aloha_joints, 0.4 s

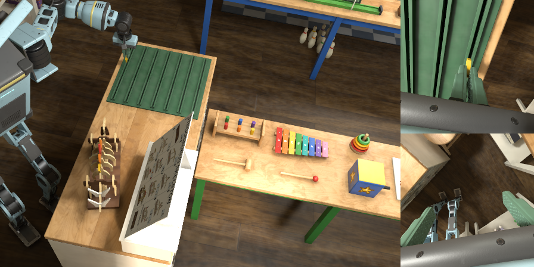R joints -3 131 33 104 127 -84 33, 433 -345 374, 0 0 -100, 0 -100 0, 110. L joints 118 136 -106 100 82 -80 -94, 64 701 91, 0 1 -100, -86 -50 -1, 5. Torso joints 455. Base. Camera 1212 -321 1567, -31 50 -81, 77 64 9
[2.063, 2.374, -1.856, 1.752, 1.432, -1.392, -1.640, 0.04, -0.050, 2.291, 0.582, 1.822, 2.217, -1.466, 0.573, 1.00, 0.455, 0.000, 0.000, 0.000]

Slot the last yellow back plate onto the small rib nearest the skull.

[2.056, 2.356, -1.794, 2.054, 1.427, -1.491, -1.286, 0.00, -0.047, 2.291, 0.583, 1.822, 2.217, -1.468, 0.573, 1.00, 0.455, 0.000, 0.000, 0.000]
